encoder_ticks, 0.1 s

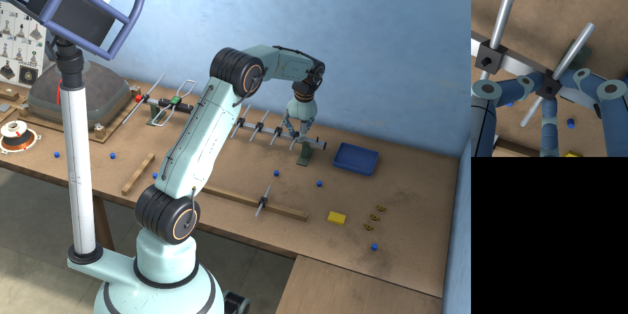R joints 17 30 79 7 60 70, 540 -159 811, 1 4 -100, -2 -100 -4, 22, tips 0 -16 146, 18 10 147, -18 10 147. Torso joints 110. Base. Camera -751 -471 1915, 68 28 -68, 38 -92 0
2247,2393,2944,2125,2726,2848,22,0,-16,146,18,10,147,-18,10,147,110,0,0,2048

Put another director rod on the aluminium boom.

2247,2393,2944,2125,2726,2848,8,0,-13,145,8,7,143,-7,7,143,110,0,0,2048
